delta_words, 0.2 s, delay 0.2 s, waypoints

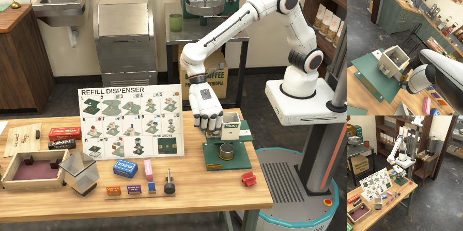R 119 789 934, 0 100 1, 32 0 -95, 7, tips 21 46 176, 24 85 178, 9 63 94, -14 58 83, -31 58 75. Base. Camera 940, -2 61 80, 100 3 0

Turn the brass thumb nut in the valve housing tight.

R right 0 cw 10 close 7t504531489i504471488m500501496r499502497l500501497 B500500500
